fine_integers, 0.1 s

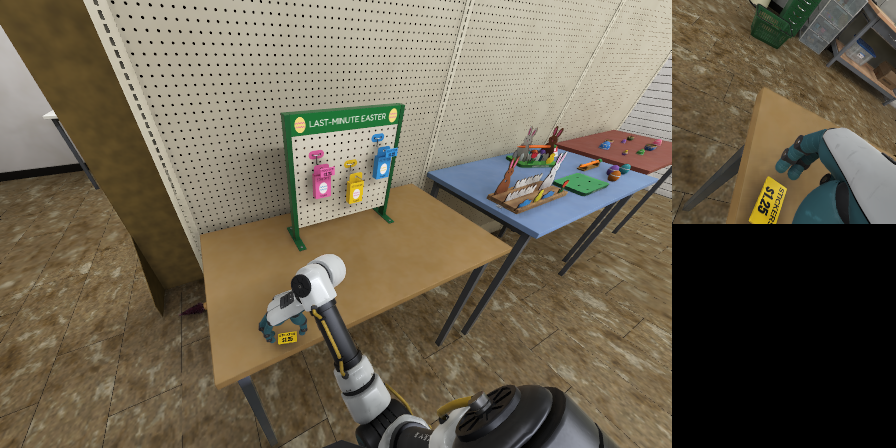R 429 -146 834, 0 0 -100, 40 92 0, 60, tips 15 8 125, 24 82 125, 7 84 125, -10 40 66, -21 39 60. Base. Head -34 34. Camera 90 -52 1439, 66 -46 -60, -56 -83 3
42927,-14612,83412,-6381,-30755,20,5983,1532,803,12456,2413,8201,12517,663,8372,12503,-966,3981,6607,-2134,3924,5970,0,0,0,-5901,5987

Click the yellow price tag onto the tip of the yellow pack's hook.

42917,-14651,82162,-6388,-30769,22,5237,1532,1203,12456,2413,7701,12517,663,7872,12503,-968,3985,6622,-2068,3906,5935,4,-2,2,-5899,5988
